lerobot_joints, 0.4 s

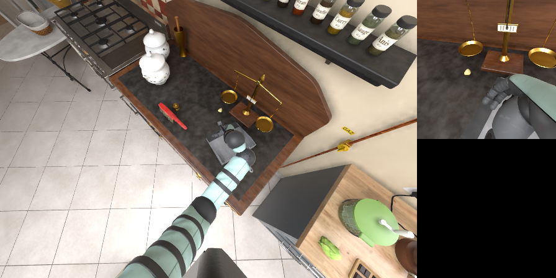R joints -4 23 80 -68 -65 92, 504 225 152, -28 53 -80, 94 -2 -34, 62, tips 15 8 124, 24 85 126, 5 85 125, -14 86 122, -36 86 109. Torso joints 516. Base. Camera 240 39 866, 26 26 -93, 71 -70 0
{"j1.pos": -4.0, "j2.pos": 23.3, "j3.pos": 80.4, "j4.pos": -68.1, "j5.pos": -64.9, "j6.pos": 91.6, "grip.pos": 65, "thumb_x.pos": 15.0, "thumb_y.pos": 8.4, "thumb_z.pos": 124.3, "index_x.pos": 24.0, "index_y.pos": 85.5, "index_z.pos": 125.7, "middle_x.pos": 5.0, "middle_y.pos": 85.2, "middle_z.pos": 125.3, "ring_x.pos": -14.3, "ring_y.pos": 85.8, "ring_z.pos": 121.9, "little_x.pos": -36.2, "little_y.pos": 85.9, "little_z.pos": 109.1, "t1.pos": 515.6, "forward.pos": 0.0, "left.pos": 0.0, "turn_left.pos": 0.0}

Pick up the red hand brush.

{"j1.pos": -4.0, "j2.pos": 23.3, "j3.pos": 80.4, "j4.pos": -68.0, "j5.pos": -64.9, "j6.pos": 91.6, "grip.pos": 65, "thumb_x.pos": 14.5, "thumb_y.pos": 7.9, "thumb_z.pos": 124.8, "index_x.pos": 23.9, "index_y.pos": 85.5, "index_z.pos": 125.8, "middle_x.pos": 5.0, "middle_y.pos": 85.2, "middle_z.pos": 125.8, "ring_x.pos": -14.0, "ring_y.pos": 85.3, "ring_z.pos": 121.9, "little_x.pos": -36.2, "little_y.pos": 85.9, "little_z.pos": 109.1, "t1.pos": 515.6, "forward.pos": -35.7, "left.pos": 114.6, "turn_left.pos": -0.2}
